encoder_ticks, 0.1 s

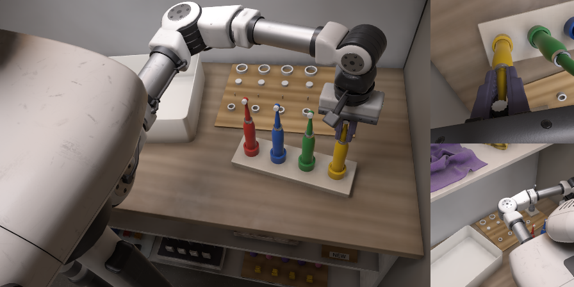R joints -5 96 84 106 83 94 79, 564 -363 177, 0 -1 -100, 0 100 -1, 12. Torso joints 647. Base. Camera 52 -391 800, 51 36 -78, 40 -90 -16
1990,3136,2999,3251,2991,3119,2946,12,647,0,0,2048

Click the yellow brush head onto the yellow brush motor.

1988,3132,3005,3251,2996,3114,2937,26,648,0,0,2048
